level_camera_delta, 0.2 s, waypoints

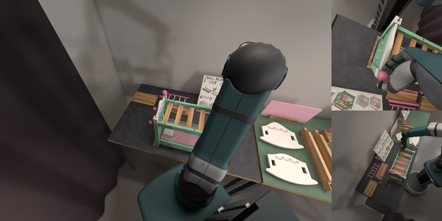R 340 551 513, 38 80 47, -50 60 -62, 28, tips 15 26 125, 21 69 126, 4 68 126. Base. Camera 895, 0 77 64, 100 0 0

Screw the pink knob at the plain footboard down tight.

R500502500500505500483t500504500i500498500m500498500 B500500500
